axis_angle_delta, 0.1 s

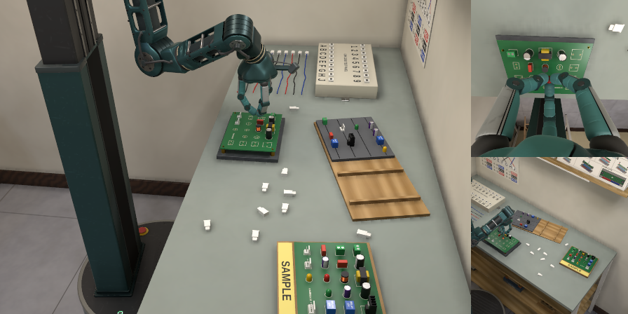R 366 -70 99, 0 0 -100, -59 -81 0, 4, tips 0 -11 152, 9 5 152, -9 5 152. Base. Camera 357 -1232 715, -4 84 -55, 100 2 -4

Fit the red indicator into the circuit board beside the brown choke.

position: -2.8 1.3 -1.4; rotation: 0.09 0.23 -0.97 1.4; gripper: 0.0; thumb: 0.0 1.2 -0.6; index: -1.4 -0.8 -1.0; middle: 1.5 -0.9 -1.0
base: 0.0 0.0 0.0
